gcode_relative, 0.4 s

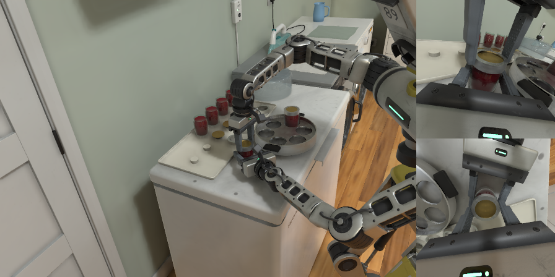R 475 -256 937, 0 0 -100, 67 74 0, 58. L 477 -262 897, 37 -93 -9, -93 -37 0, 59. Base. Camera 566 759 1619, 3 -84 -54, -99 3 -10

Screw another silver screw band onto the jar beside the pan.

T1 G91 G1 X-1.0 Y-0.1 Z-0.8 A0.1 B0.0 C-51.4 S47.4
T2 G91 G1 X0.0 Y0.0 Z0.0 A0.0 B0.0 C0.0 S47.4
